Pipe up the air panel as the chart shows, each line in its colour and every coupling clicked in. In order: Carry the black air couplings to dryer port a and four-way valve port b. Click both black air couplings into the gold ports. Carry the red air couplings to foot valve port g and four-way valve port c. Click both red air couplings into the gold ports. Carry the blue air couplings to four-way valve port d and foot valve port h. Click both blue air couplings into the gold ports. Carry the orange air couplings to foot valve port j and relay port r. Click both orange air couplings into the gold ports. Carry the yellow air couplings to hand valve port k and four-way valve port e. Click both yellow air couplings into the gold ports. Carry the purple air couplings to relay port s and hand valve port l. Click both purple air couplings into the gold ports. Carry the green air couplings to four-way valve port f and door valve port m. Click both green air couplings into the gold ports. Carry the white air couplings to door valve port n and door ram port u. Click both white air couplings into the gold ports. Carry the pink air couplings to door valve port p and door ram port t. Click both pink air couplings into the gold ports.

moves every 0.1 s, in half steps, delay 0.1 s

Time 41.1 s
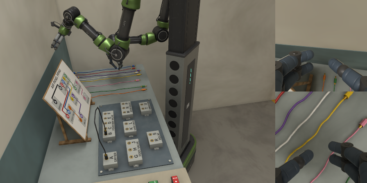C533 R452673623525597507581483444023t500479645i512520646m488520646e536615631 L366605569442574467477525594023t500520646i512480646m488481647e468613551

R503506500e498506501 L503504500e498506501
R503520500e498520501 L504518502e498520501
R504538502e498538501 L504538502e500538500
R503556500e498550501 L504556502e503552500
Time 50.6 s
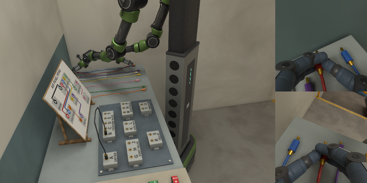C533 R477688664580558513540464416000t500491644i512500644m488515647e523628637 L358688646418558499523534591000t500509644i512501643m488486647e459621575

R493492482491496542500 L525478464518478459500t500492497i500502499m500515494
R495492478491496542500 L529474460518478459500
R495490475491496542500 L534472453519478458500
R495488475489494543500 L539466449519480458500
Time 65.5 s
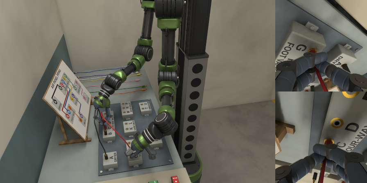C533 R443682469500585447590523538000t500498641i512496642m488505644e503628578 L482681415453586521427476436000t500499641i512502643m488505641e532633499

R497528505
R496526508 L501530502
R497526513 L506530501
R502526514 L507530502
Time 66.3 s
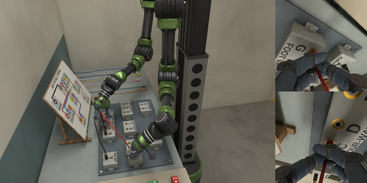C533 R443682469499585448590524537000t500499640i512496642m488502644e503628577 L482682414453586521427476436000t500500641i512502643m488506640e532633499

hold
hold
hold
hold
R504518502 L503512510
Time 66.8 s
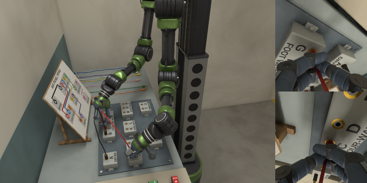C533 R443682469499585448590524537000t500499640i512496642m488502644e503628577 L482682414453586521427476436000t500500641i512502643m488506640e532633499

R507514496 L501498517
R509518492 L497494521
R508522494 L493492519t500479487i500514492m500510494
R510522499 L493494516t500483490i500512494m500509495
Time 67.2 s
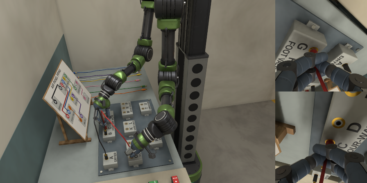C533 R443683468499586449590523538000t500499640i512496642m488502644e503628577 L482681416454586521427477436000t500499641i512502643m488504642e533633501

R511522504t500520487 L496498511t500484490i500511494m500508495
R509522508 L499504506i500512493m500510494
R506522508 L501510502t500482489m500511494
R504522507 L503516500t500482488i500513492m500512493
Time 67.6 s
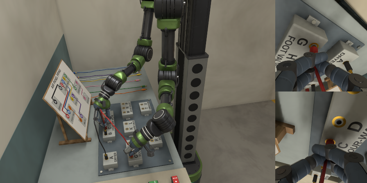C533 R443683468499586449590524538000t500500640i512495641m488502644e503628577 L481681417454587521427477436000t500499641i512502643m488502643e533633502

R503522503 L504522499t500481488
R504520502 L504526499t500481487i500514492m500512493
R507518502 L503530500t500480487m500513493
L500530503t500483490i500512494m500509495
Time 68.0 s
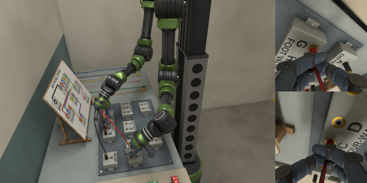C533 R443683468499586449590524538000t500500640i512495641m488502644e503628576 L481681416454586521427476436000t500499641i512502643m488503642e533633501

L498528507t500487493i500509496m500506497
Lt500490495i500506497m500503499
L502522506t500492496i500505498m500502500
Lt500491495m500502499
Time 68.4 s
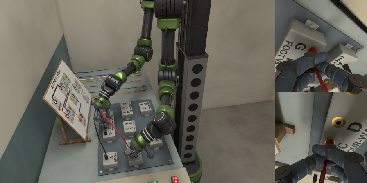C533 R443683468499586449590524538000t500500640i512495641m488502644e503628576 L481682416454586521427476436000t500499641i512502643m488504642e533633500

Lt500494498i500502499m500499501
Lt500497500i500499501m500496502
Lt500501502i500496502m500493504
Lm500493503
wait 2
L504506505495494509500t500502501i500494502m500491503
L504496505489490517500t500512503i500485504m500482505
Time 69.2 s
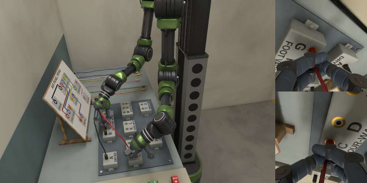C533 R443683468499586449590523538000t500500640i512495641m488502644e503628576 L481682416454586521427476436000t500501643i512502643m488504642e533633500

L503494503495496509500t500524503i500474504m500472505
L501494502505504493500t500528503i500472503m500470504
Rt500518489i500488493m500483491 L500496500516514479500m500466505
Rt500519489 L503504503519516473500i500474504m500469503
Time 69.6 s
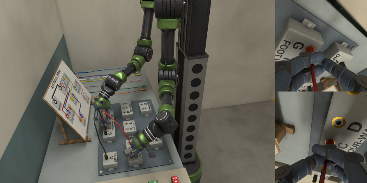C533 R443683468499586449590523538000t500500640i512495641m488502644e503628577 L480681415450585517430471435007t500517645i512493643m488493643e533633502

Rt500515492i500491495m500485493 L506504508510508487500i500472504m500470502
Rt500512494i500493497m500488494 L508502509498496507500i500470504m500482500
Rt500509497i500496499m500491496 L505500509485486523500i500482502m500502500
Rt500505499i500499500m500494498 L504500505482484525500i500501500m500510500
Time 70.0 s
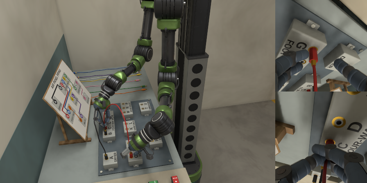C533 R443683468499586449589523538000t500500640i512495641m488502644e503628577 L481681416458587524424481437047t500529645i512468646m488461646e533633498

Rt500502501i500502501m500497499 L501500502492492512500i500508500
Rt500498502i500505502m500499500 L500500500505504493500i500509500m500507500
Rt500498502i500506503m500501500 L497500497516514479500
L499500496518516475500i500503500
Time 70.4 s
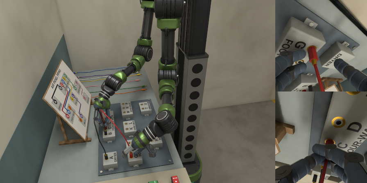C533 R443683468499586449590523538000t500498642i512495642m488503645e503628576 L481681416450585517430471435043t500529645i512469647m488470646e533633503

L500500497508506488500
Rt500500501i500505503m500499500 L503498500495496504500
Rt500501500i500504502 L503500503492492512500
Rt500502500m500498499
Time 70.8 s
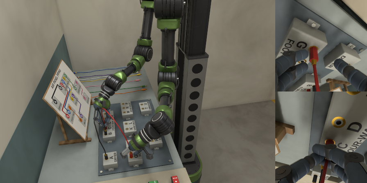C533 R443683468499586449590523538000t500497642i512495642m488503645e503628577 L481681416458587525425481437040t500529645i512472647m488472646e533633498

Rt500503499i500503502m500497499
Rt500504499i500502502
Ri500502501m500496498
Rt500505498i500501501m500495498
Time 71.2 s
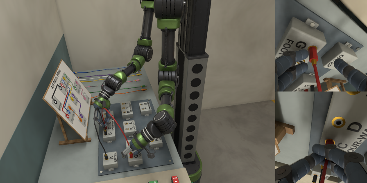C533 R443683468499586449590523538000t500497642i512495642m488503645e503628576 L481681416454586521427476436040t500529645i512472647m488472646e533633501

Rt500506497
Rt500507497i500499500m500494497
Rt500508497m500493497 L500502500
Rt500508496
Rt500509495i500498499m500492496
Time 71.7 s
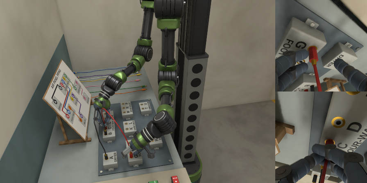C533 R443683468499586449590523538000t500497642i512495642m488503645e503628576 L481681416454586521427476436040t500529645i512472647m488472646e533633501

Rt500510495i500497499
Rt500511495m500491496
Ri500496498m500491495
Rt500512494m500490495
R505512503t500509495i500498499m500493496 L501498502t500495500i500505500m500504500
R504500502t500499499i500509502m500502499 L503496503
R506494501t500487502i500520504m500513501 Lt500495500i500505500m500504500
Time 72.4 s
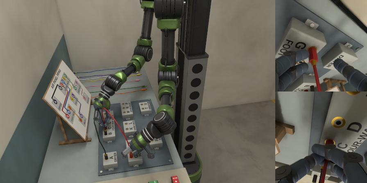C533 R443683468499586449590523538000t500498642i512495642m488502645e503628576 L481682416454586521427476436037t500527645i512474647m488474646e533633500

R507494502t500482504i500524505m500516502 L502496506t500495500i500505500m500504500
R510494502m500517502 L504496507t500496500i500505500m500504500
R511498504i500522506m500514502 L505496509i500500499m500504500
R513502503i500522506 Lt500497499i500503499m500502500
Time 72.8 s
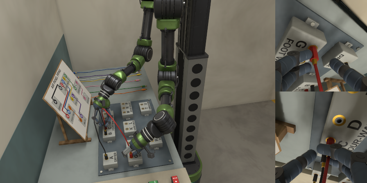C533 R443682468499586450590523538011t500482645i512503641m488518646e503628577 L481681416454586521427477436027t500522645i512478647m488478646e533633501

R513504500i500524506m500501500 L504498505t500496499i500504499
R512498505i500527507m500498500 L510494502t500494498i500506499m500503499
R514492517i500530508m500497500 L520488496
R514480535i500533508 L533472493498500501500t500496499i500505499m500504499
